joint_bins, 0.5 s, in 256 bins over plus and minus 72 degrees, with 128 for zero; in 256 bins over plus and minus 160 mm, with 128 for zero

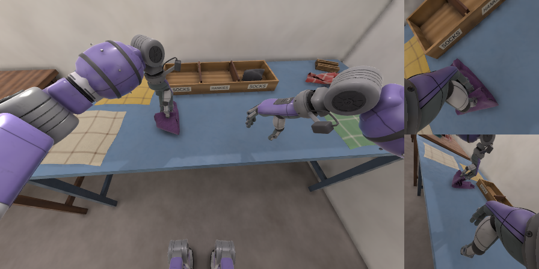R joints 77 70 -50 126 75 -60 5, 451 -191 102, 0 0 -100, 70 72 0, 62, tips 15 8 125, 21 86 125, 4 86 126, -13 86 122. L joints 102 28 -68 73 71 -97 41, 555 134 66, -60 -1 -80, -80 0 60, 4, tips 16 -40 122, 21 -59 124, 4 -59 124, -12 -56 122. Torso joints 362. Base. Head 0 54. Camera 179 0 452, 59 0 -81, 0 -100 0

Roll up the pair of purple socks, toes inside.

128 128 128 128 128 128 128 166 128 128 128 128 128 128 128 128 128 128 128 128 135 101 127 61 133 122 103 0 128 128 128 129 129 128 128 128 128 128 128 128 128 128 128 128 128 128
